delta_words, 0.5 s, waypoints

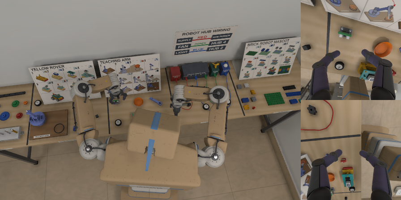R 169 1312 520, 1 100 0, 1 0 -100, 45, tips 0 -31 146, 0 31 146. L -213 1344 622, 1 100 0, 91 -1 42, 56, tips 0 36 146, 0 -36 146. Base. Camera 1437, 0 91 42, 100 -1 0

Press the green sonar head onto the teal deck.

R right 0 open 1i500500500 L left 32 down 8 away 22 tipaway 1 cw 16 tipleft 1 open 1t500501500i500500500 B500500500
